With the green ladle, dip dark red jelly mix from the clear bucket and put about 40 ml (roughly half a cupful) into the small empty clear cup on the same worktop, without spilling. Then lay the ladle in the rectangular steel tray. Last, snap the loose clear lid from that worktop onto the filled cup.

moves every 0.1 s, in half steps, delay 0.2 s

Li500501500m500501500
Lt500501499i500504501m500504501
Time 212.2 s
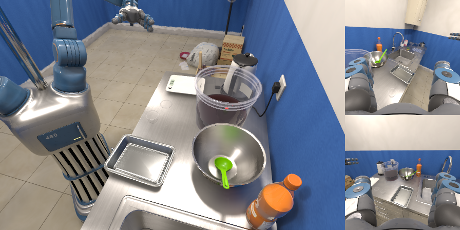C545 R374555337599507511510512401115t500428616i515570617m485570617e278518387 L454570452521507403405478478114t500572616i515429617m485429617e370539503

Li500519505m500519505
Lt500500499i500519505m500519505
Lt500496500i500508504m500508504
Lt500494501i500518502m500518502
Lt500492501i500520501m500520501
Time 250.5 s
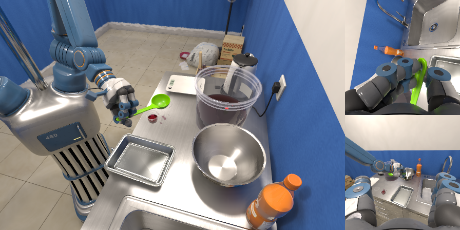C545 R374555337599507511510512401115t500428616i515570617m485570617e278518387 L465594347560547436435575494000t500528617i518516599m486514598e406517434

L583442534488484511500
L587448539488484511500
L588454540488484511500
L591460543488482511500
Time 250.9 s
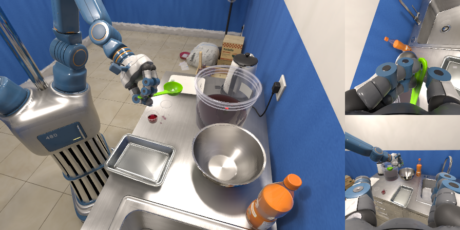C545 R374555337599507511510512401115t500428616i515570617m485570617e278518387 L484579355564547439429567478000t500528617i518517598m486514598e408517442

L593468544488482511500
L593476547487482513500
L595482551487482513500
L595488551487482513500
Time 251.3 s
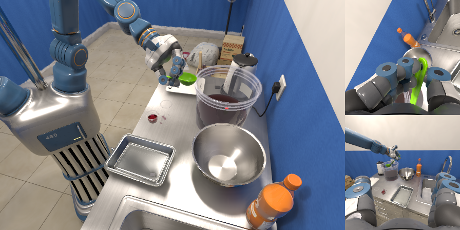C545 R374555337599507511510513401115t500428616i515570617m485570617e278518387 L504571364567548443427558463000t500528617i518517598m487513599e409518436

L594492549487482513500
L592494551488482511500
L593496554488484511500e550538453
L593498557486484512500e558546457
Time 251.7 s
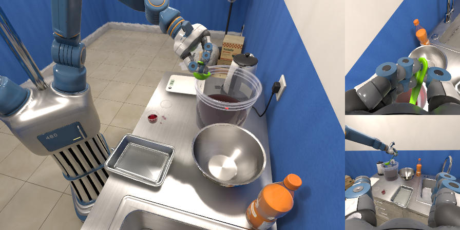C545 R374555337599507511510512401115t500428616i515570617m485570617e278518387 L525569375569550448428546448000t500528617i519517598m487513599e418523427

L593502557486482512500
L590508557488482511500
L581528552490484510500
L569552545491486508500
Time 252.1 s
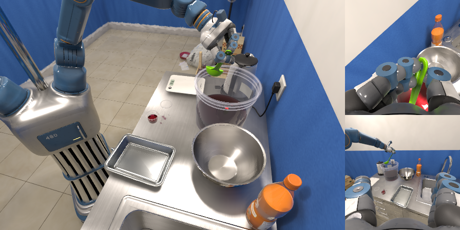C545 R374555337599507511510512401115t500428616i515570617m485570617e278518387 L545569387571551452432534435000t500528617i519517598m487513599e432535419

L543574529493492505500
L517588514
L502594504500498500500
L499596502e515520494
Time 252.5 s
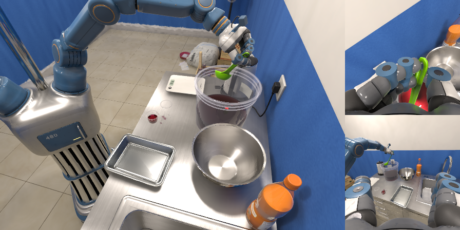C545 R374555337599507511510512401115t500428616i515570617m485570617e278518387 L558582395572553455435526429000t500528617i519517598m487513599e442545420

L499594502500500500500e518524494
L499590502
L499574502
L497556500
